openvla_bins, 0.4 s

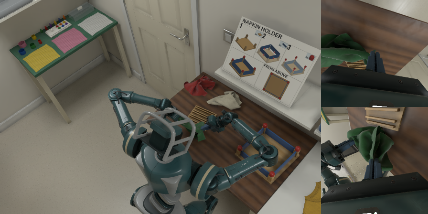R 255 128 1756, -63 33 70, 74 52 42, 2. L 94 80 1852, 32 43 84, -69 -51 52, 3. Base. Camera 2369, -14 -61 -78

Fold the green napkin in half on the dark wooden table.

127 125 91 131 154 151 1 124 111 100 138 165 167 7 128 128 128
